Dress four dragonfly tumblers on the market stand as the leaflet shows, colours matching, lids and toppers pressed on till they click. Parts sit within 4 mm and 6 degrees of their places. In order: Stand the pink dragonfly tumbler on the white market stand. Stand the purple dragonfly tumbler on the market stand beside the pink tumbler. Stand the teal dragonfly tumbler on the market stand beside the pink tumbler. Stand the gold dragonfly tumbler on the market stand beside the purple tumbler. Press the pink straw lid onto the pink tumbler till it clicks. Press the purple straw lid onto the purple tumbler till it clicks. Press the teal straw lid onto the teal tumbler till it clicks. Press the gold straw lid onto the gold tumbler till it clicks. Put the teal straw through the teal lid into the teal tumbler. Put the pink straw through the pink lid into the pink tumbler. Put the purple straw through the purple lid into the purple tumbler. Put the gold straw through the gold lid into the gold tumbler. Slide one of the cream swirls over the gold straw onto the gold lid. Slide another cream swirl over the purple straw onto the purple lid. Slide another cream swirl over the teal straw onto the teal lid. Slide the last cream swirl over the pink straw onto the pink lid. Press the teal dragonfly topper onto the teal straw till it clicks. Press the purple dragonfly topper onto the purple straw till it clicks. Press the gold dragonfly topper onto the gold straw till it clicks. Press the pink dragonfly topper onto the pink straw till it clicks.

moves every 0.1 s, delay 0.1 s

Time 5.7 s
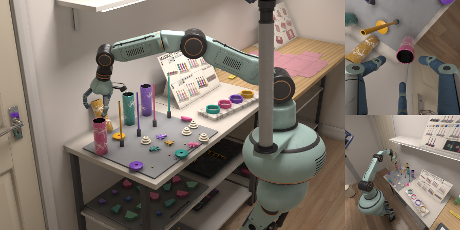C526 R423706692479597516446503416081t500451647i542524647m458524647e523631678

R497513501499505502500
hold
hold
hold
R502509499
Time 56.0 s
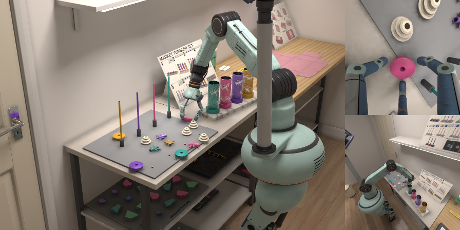C526 R520756772477593470403481513072t500456646i538522646m462522647e560630743

hold
Rt500505501i496498500m504497500
R500501500
Rt500505500i496498500m504497500
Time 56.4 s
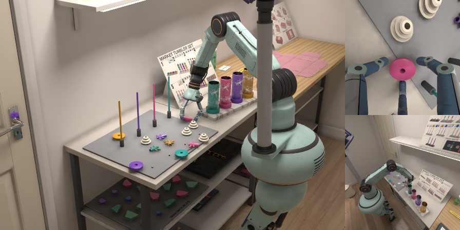C526 R520756771477593470403480513068t500458647i537521646m464521647e560630743

R500500500t500506500i496498500m505497500
Rt500506500i496498500m505497500
Rt500505500i496498500m505497500
Rt500506500i496498500m505497500
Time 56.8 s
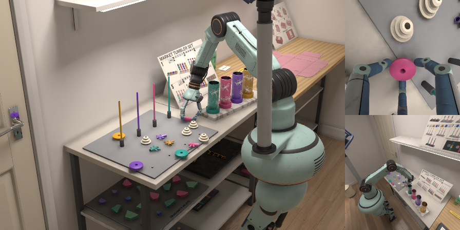C526 R520756771477593470403480513056t500465647i532519647m469518647e560630743

Rt500500499i496497500m500500499
Rt500510497i489493497m512493496
Rt500519493i478487491m524486490
Rt500527489i469483484m532481483
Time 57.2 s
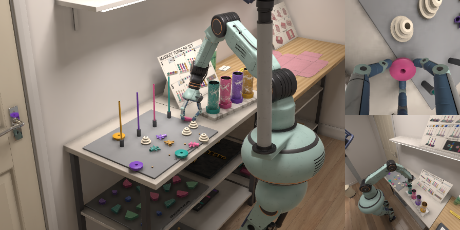C526 R520757771477593470403480513052t500467646i530517647m471517647e560630743

hold
hold
R500487500t500525490
R501471501501501499500
R506456505501504498500
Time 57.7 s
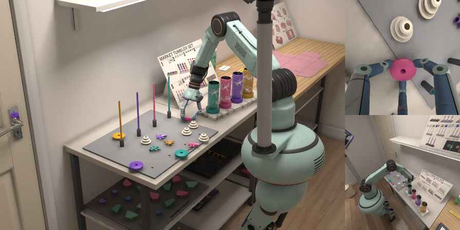C526 R520755771477593470403480513050t500468646i529517646m471517646e561629742

R512448508500506496500
R517442513501508495500
R522440516502508494500
R527442518504507494500
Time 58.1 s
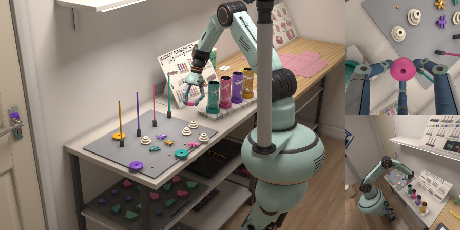C526 R525733775479594473404485521050t500468646i529517646m471517646e567614735

R532446521505505494500
R538453525506501494500
R544460529508497494500
R549471532509492495500
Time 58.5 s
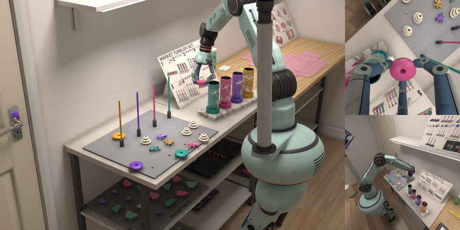C526 R539710784486597482404491527050t500468646i529517646m471517646e576602728

R553480533509488495500
R554492533508486494500
R550501531508486494500
R536509523506489496500
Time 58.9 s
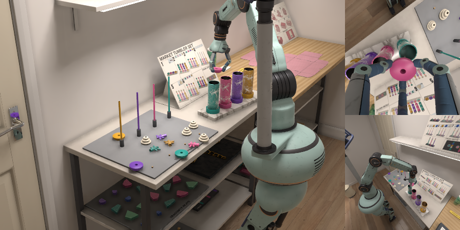C526 R561700798495600493401495512050t500468646i529517646m471517646e585599727

R519514512503493498500
R507512505
R502505502501499499500
hold
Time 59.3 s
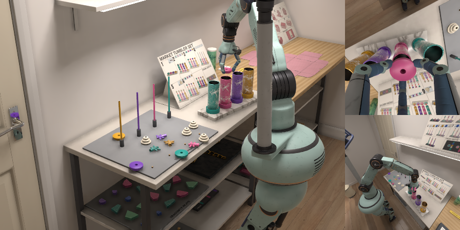C526 R572705805499600498400499500050t500468646i529517646m471517646e587601731

hold
R500507501
R500513501
R499515501
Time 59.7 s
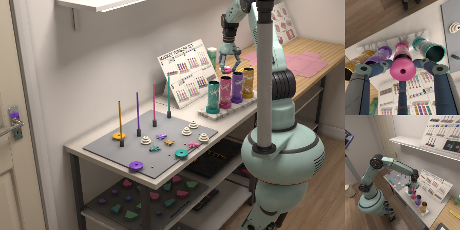C526 R572706805499600499400499500050t500468646i529517646m471517646e587601731

R499514501
R500513500
R500512500
R500512500
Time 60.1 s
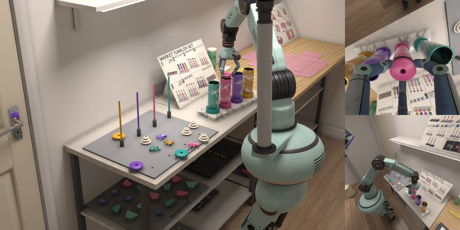C526 R572712806499600499400499500050t500468646i529517646m471517646e587604734

R500512500
R500512500
R500516500t500524490m530481484
hold
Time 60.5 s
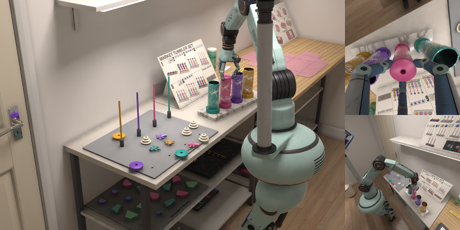C526 R572715806499600499400499500050t500468646i529517646m472517646e586605735

R500513500
R500506500
R500498500
R500490500500500500500
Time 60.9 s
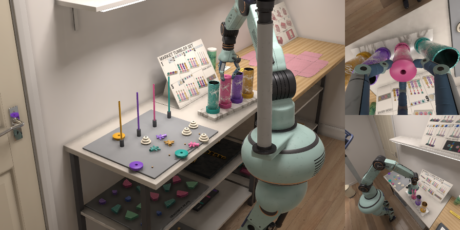C526 R572715806499600499400499500050t500468645i529517645m472517645e586605735

R500483500
R500486499
R500494500
hold
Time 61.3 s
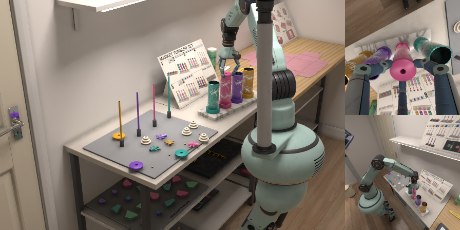C526 R572710806499600499400499500050t500468646i529517646m471517646e587603733

hold
R500505499
R501511499
R501512500
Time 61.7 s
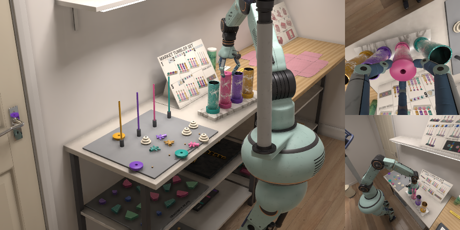C526 R572711806499600499400499500050t500468646i529517646m471517646e587603733

R500509500
hold
R500501500
hold
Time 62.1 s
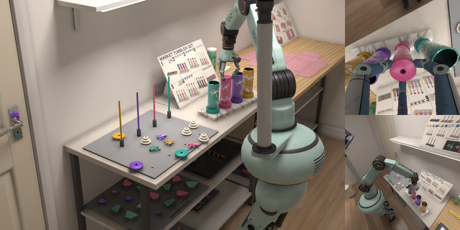C526 R572714806499600499400499500050t500468646i529517646m471517646e586604734

hold
R500501500t500513496i484491494m516490494
Rt500500499i499500500m501500500
Rt500498500i502501500m498501500
Rt500496500i503502500m497502500
Rt500494500i504502500m495502500
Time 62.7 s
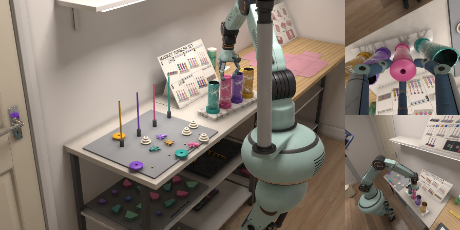C526 R572715806499600499400499500055t500466646i532519646m470518646e586604734

Rt500494501i505503501
Ri503501501
hold
hold
Ri499500500
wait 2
R499487498
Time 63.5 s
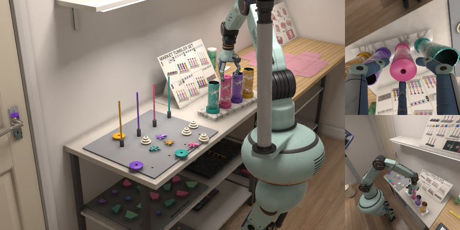C526 R572715806499600499400499500066t500459647i536521647m465520646e586604735

R495475494499498499500t500497500i503501500m497502501
R481476478498493498500
R467485462496489497500i502501500
R459494453496486497500
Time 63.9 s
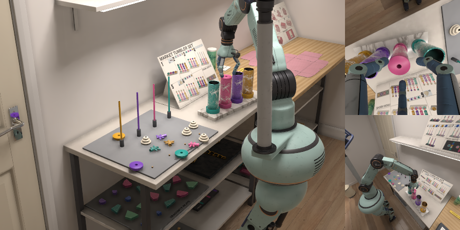C526 R570708804500600499400500498068t500458647i537521647m464521647e585600730

R458501451496485497500
R458507450495484497500
R458509449495484498500
R459510450496485498500
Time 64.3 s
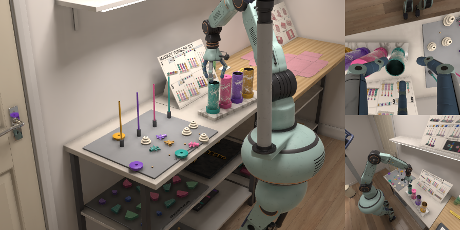C526 R550707780507600493404505474071t500456647i538522647m463522647e578596719

R459511449497484499500
R459512448497484499500
R460511448497485500500
R460512449497485500500
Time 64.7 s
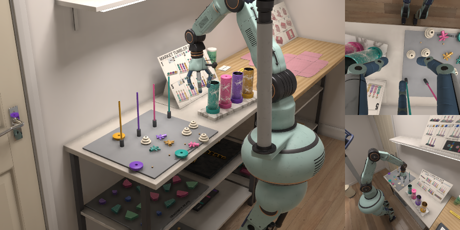C526 R533711758511599491413506451071t500456647i538522647m463522647e569595712

R461513449497484501500
R461513449497484501500
R461513448498485502500
R462513448498485502500
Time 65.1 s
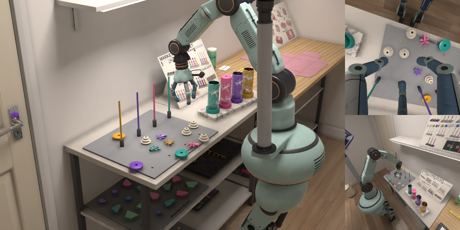C526 R516717736514599491427504432071t500456647i538522647m463522647e560596704

R463513448499485502500
R462513448499485503500
R462514448499485503500
R463515448499486504500
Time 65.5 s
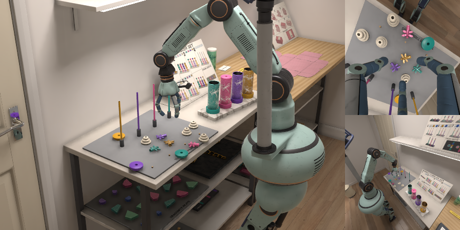C526 R499723713513599493444502417071t500456647i538522647m463522647e550600696

R464515448500486504500
R464516447500485504500
R464517447500485505500
R465519447501486506500
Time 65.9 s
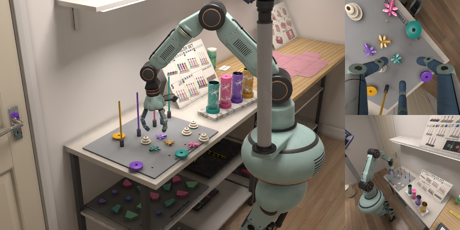C526 R483729690510599496464500407071t500456647i538522647m463522647e539606685

R466521449501486506500
R468525451501487505500
R472529457501488505500
R481528472500492504500
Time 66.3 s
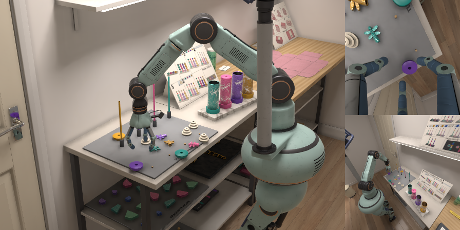C526 R469738668504600499484500401071t500456647i538522647m463522647e530616673

R490524487500496503500
R497513497
R499504500
hold
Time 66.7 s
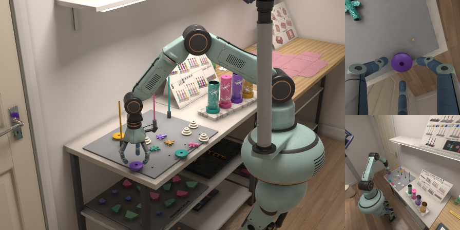C526 R463748659500600500492500400071t500456647i538522647m463522647e525624668

hold
R500509501
R500517502
R499519501
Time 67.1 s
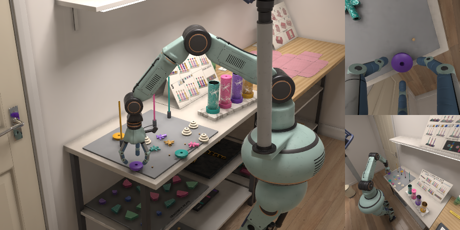C526 R463749660500600500492500400071t500456647i538522647m463522647e524625668

R499516500
R500510500
hold
hold
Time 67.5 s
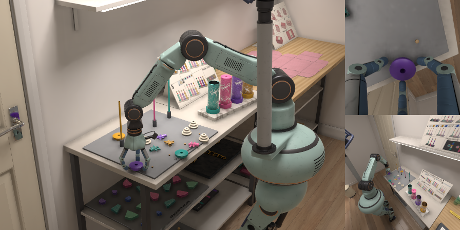C526 R463756660500600500492500400071t500456647i538522647m463522647e522629668

Rt500505500i496497500m505497500
hold
Rt500505500i495497500m505497500
Rt500505500i495498500m505497500
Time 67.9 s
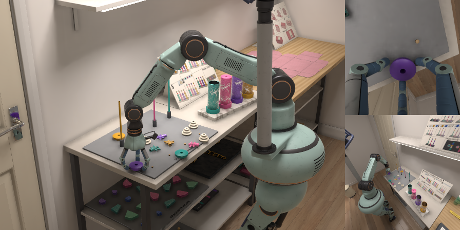C526 R463756660500600500492500400064t500460647i535520647m466520647e522629668

Rt500505500i495498500m505497500
Rt500505500i495497500m505497500
Rt500501500i499499500m501499500
Rt500510497i487493496m513493495
Rt500519493i476486489m525486489
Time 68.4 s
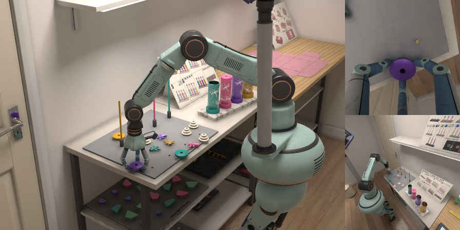C526 R463756660500600500492500400055t500465647i531518647m470518647e522629668

Rt500526489i468482483m532481482
Rt500525490m531482484
hold
hold
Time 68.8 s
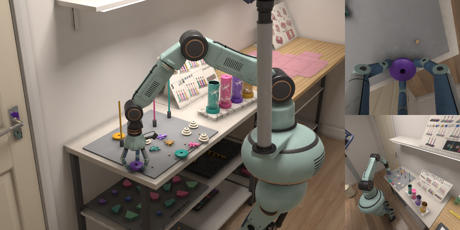C526 R463756660500600500492500400051t500467646i530517646m472517646e522629668

R500487500
R502474503500501500500
R511467516499505498500
R520467531499509496500
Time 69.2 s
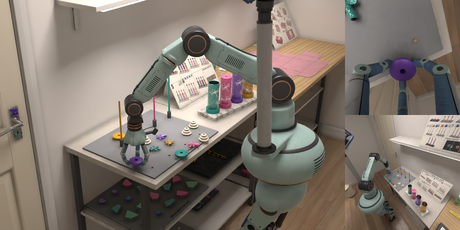C526 R464749661500600500491500400051t500467646i530517646m472517646e524625668

R527470543498512494500
R531473549498514494500
R534477552498515494500
R535480552499516494500
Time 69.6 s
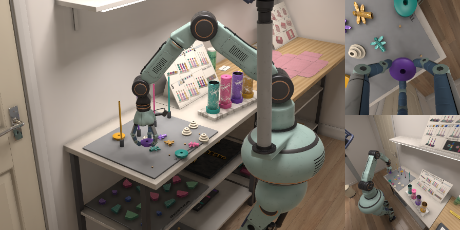C526 R476736680507600496472498404051t500467646i530517646m472517646e532614679

R536482552499515494500
R536483553499515495500
R537483553500515495500
R537484552500515495500
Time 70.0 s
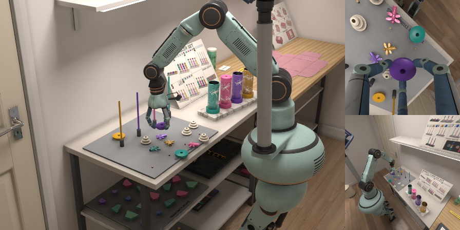C526 R492729702513599492451499413051t500467646i530517646m472517646e542605691

R536485552500515496500
R537485552501515496500i468484484m530481484
R537485552501515496500
R538485551501515497500
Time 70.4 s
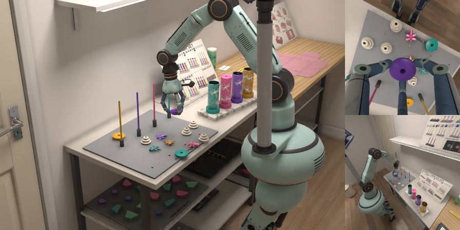C526 R508722724516598488432502426051t500467646i529517646m471517646e552600701

R539485552502515497500
R539486551502515497500
R539486552502515498500
R539486551503515499500
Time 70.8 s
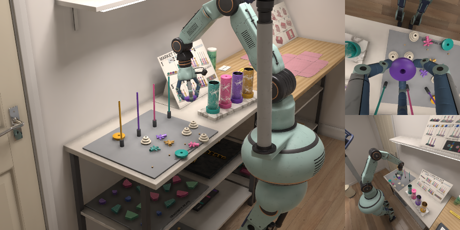C526 R525715747516598486417505444051t500467646i529517646m471516646e562597709

R539486550503515499500
R540486550503515499500
R541487550503515499500
R541487550504515500500
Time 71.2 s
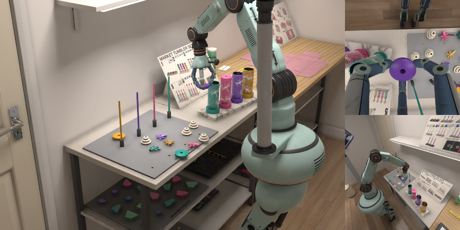C526 R540710766513598486408507461051t500467646i529517646m471516646e571597716

R541487550504515500500
R542488549504515501500
R542489549505514501500
R542489549505514502500
